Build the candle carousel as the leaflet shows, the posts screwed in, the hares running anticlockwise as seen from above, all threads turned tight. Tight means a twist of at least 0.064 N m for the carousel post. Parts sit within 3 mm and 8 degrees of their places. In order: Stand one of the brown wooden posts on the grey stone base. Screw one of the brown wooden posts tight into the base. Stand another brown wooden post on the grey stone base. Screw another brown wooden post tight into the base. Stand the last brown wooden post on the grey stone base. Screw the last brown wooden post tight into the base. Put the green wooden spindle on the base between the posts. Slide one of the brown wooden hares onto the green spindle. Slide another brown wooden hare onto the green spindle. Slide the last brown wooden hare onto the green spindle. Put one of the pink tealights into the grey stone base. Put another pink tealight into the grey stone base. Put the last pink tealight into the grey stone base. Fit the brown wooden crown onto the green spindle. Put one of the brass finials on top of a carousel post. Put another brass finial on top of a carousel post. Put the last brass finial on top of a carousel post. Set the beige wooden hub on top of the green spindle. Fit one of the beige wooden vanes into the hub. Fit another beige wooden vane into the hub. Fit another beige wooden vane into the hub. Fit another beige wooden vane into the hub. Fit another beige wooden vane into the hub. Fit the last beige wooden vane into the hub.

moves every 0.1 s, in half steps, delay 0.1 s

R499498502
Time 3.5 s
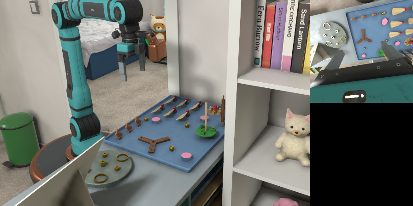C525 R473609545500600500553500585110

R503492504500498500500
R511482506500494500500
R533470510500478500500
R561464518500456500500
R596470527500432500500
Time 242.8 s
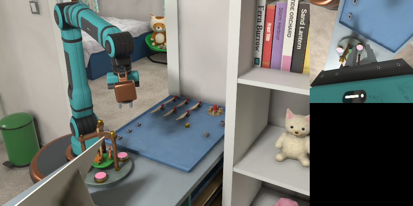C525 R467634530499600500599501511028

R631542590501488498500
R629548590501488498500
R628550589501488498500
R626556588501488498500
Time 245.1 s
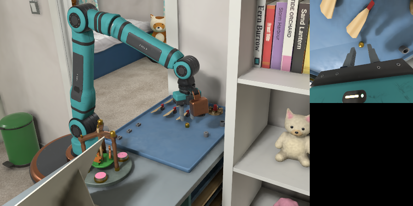C525 R524672568500600500595500530036

R499540502
R499530502
R498520499
R498510499
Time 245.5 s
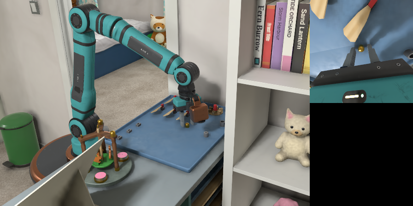C525 R525678568500600500595500530036

hold
hold
R499498502498500499474
hold
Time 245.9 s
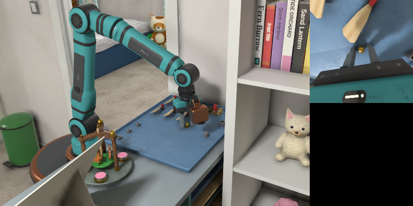C525 R524679568500600500595500530036

hold
hold
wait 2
R496486498
R491470495
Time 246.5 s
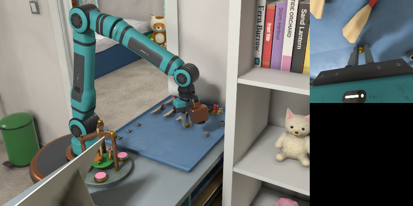C525 R525679568500600499595500530018

R475442483
R455420465
R428404443500502500500
R407400427500504500500
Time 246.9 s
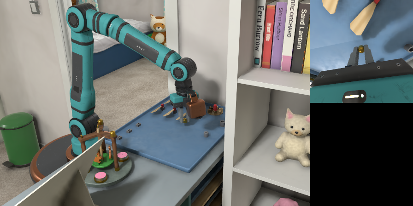C525 R520670565500600499595500530018

R391404414500504500500
R383410408500504500500
R379418403499504502500
R376422400499504502500
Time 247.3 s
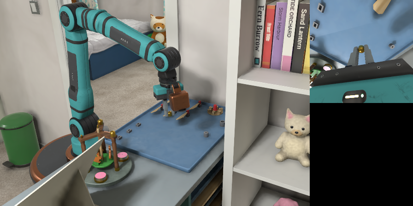C525 R503655551501600500596499528018

R374426399499504502500
R373430398499504502500
R373434398499504502500
R371438397499504502500
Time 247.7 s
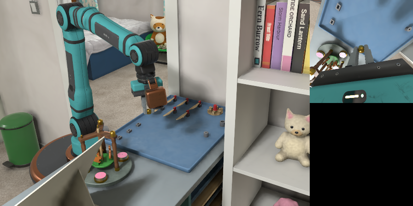C525 R483643534501600500597499526018

R371440397499506502500
R369444396
R367448395499504502500
R367454395499504502500
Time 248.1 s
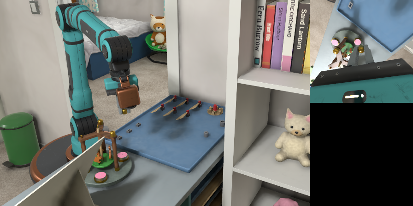C525 R461633517501600500597499523018

R366466394499506502500
R371478397
R385502409499504502500
R407522427
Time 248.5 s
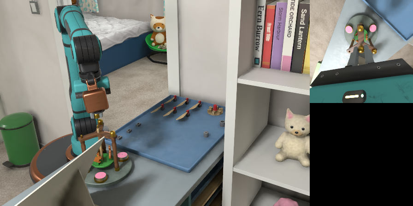C525 R440628499501600500598499521018

R439534453498502504500
R466534474
R485522490
hold
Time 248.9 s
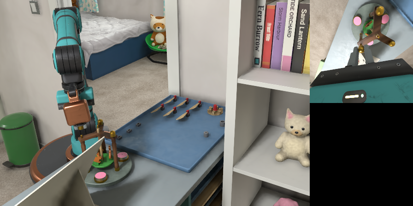C525 R430633491500600500598500520018

hold
hold
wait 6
R501502503
R501508503501500498500
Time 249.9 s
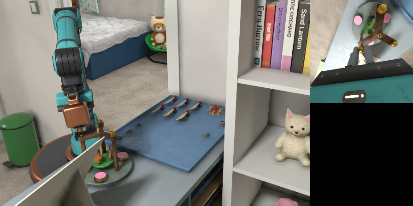C525 R430634491500600500598501520018

R501516503
R501522503
R501524503
R501524503
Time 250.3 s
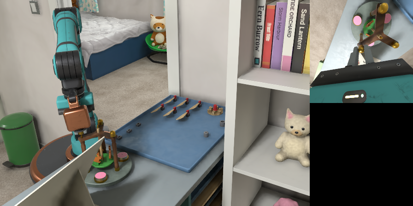C525 R430637491500600500598500520018

R501520503
R501514503
hold
R499502502
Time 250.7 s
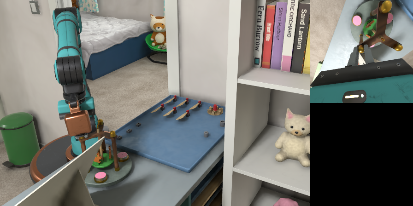C525 R430641491500600500598500520018

hold
hold
R499500502500500500510
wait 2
R500496504
